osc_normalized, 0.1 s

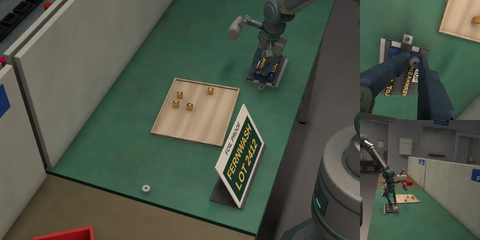R 348 -376 48, 21 -7 -97, 92 -32 22, 22. Base. Camera 547 1064 1225, 3 -71 -70, -100 -2 -3

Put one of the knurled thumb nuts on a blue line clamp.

[-0.008, -0.009, 0.000, 0.001, 0.001, -0.264, 0.72, 0.000, 0.000, 0.000]
